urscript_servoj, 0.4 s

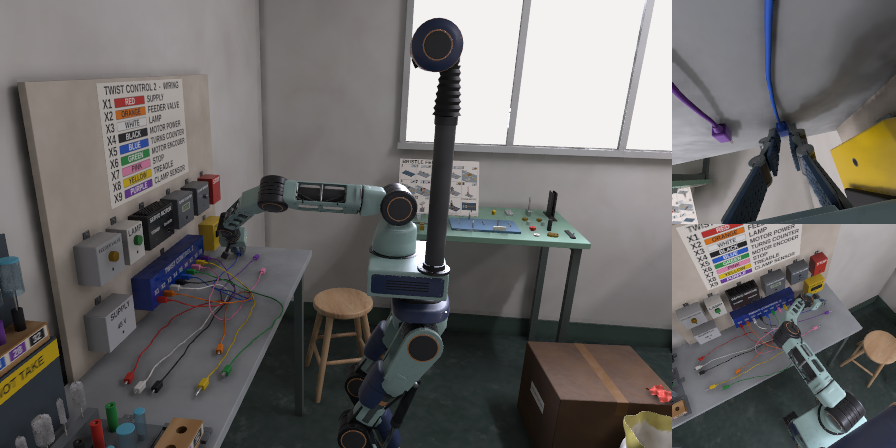R joints -10 83 -52 69 5 26 81, 644 -389 27, 12 -76 -64, 99 16 0, 15. Torso joints 381. Base. Camera 44 1430 744, 11 -95 -30, -99 -12 2
servoj([-0.1752, 1.4507, -0.9125, 1.2011, 0.0791, 0.4592, 1.4194])
rq_move(228)
set_torso([0.381])
set_base([0.000, 0.000, 0.0000])

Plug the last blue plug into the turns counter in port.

servoj([-0.2284, 1.2768, -0.8934, 1.4885, 0.0650, 0.1982, 1.3458])
rq_move(255)
